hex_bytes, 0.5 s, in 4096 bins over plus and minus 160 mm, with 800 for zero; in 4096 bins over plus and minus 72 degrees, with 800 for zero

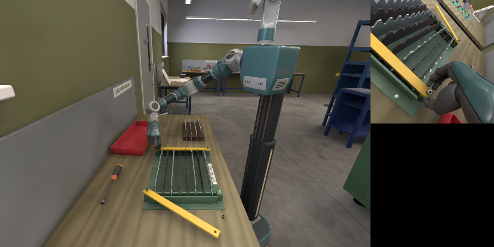R -150 493 858, -1 100 1, 22 2 -98, 21, tips 15 29 124, 24 65 125, 6 65 125, -10 40 66, -22 39 60. Base. Camera 553, 1 38 93, 100 -2 0

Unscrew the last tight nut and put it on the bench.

80380F80380B80CCB4C6E800800800800800800800800800800800800800800800800800800
